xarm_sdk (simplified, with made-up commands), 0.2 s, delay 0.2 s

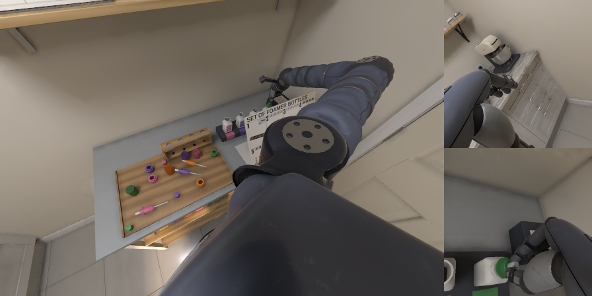R 285 -800 156, -2 3 -100, 48 -88 -4, 0, tips 15 34 125, 16 55 126, 6 44 69, -10 41 61, -21 40 55. L 429 419 386, 32 11 -94, -88 -32 -34, 96, tips 15 12 123, 21 -106 124, 4 -106 125, -13 -107 122, -28 -104 102. Base. Head -54 55. Camera 93 -59 703, 34 -46 -82, -81 -59 0
right.set_servo_cartesian([285.2, -800.4, 155.9, -177.8, 0.2, 28.7])
right.set_gripper_position(1)
right.move_thumb(15.1, 34.2, 124.5)
right.move_index(16.1, 55.0, 125.7)
right.move_middle(6.2, 43.7, 68.5)
right.move_ring(-9.5, 41.0, 61.5)
right.move_little(-20.9, 40.2, 55.5)
left.set_servo_cartesian([429.2, 419.2, 386.0, -159.9, -0.1, -70.2])
left.set_gripper_position(850)
left.move_thumb(15.1, 12.0, 123.1)
left.move_index(21.1, -105.7, 124.2)
left.move_middle(4.0, -106.2, 125.3)
left.move_ring(-12.5, -106.9, 121.5)
left.move_little(-28.1, -104.4, 102.2)
base.move(0.0, 0.0, 0.0)
head.move(-54.0, 55.0)

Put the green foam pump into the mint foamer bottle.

right.set_servo_cartesian([285.3, -800.3, 152.8, -177.8, 0.2, 28.7])
right.set_gripper_position(0)
right.move_thumb(15.7, 39.5, 123.4)
right.move_index(17.0, 49.5, 124.0)
right.move_middle(6.1, 43.7, 68.6)
right.move_ring(-9.6, 40.7, 62.0)
right.move_little(-20.6, 39.7, 55.6)
left.set_servo_cartesian([429.0, 419.4, 385.9, -159.9, -0.1, -70.2])
head.move(-53.9, 55.0)
